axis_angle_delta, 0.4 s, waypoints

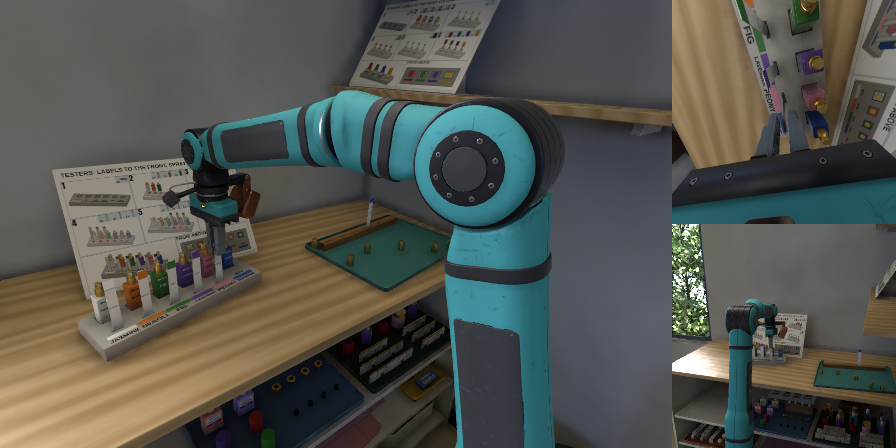R 664 325 118, 0 0 -100, 85 53 0, 13. Camera -93 339 488, 86 -34 -38, -35 -94 5

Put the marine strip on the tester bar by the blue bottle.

position: 1.7 -3.8 5.0; rotation: -0.22 0.07 -0.97 0.5; gripper: 2.8
